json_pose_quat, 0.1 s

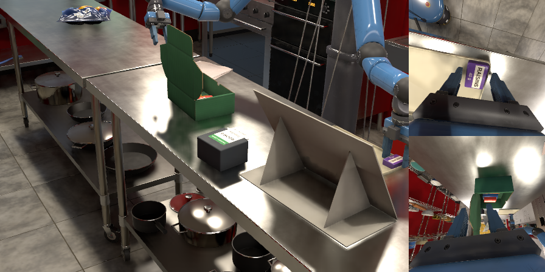R 633 -272 1166, 18 70 -69, -98 9 -17, 43. L 332 688 997, 0 0 -100, -5 100 0, 64. Base. Camera 1586 1641 1801, -46 -77 -44, -86 52 0
{"right": {"position": [0.633, -0.272, 1.166], "rotation": [0.336, -0.644, 0.656, 0.202], "gripper": 0.043}, "left": {"position": [0.332, 0.688, 0.997], "rotation": [0.000, 0.023, -1.000, 0.001], "gripper": 0.064}, "base": [0.000, 0.000, 0.000]}

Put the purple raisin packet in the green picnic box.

{"left": {"position": [0.332, 0.688, 0.998], "rotation": [0.000, 0.023, -1.000, 0.000], "gripper": 0.036}}
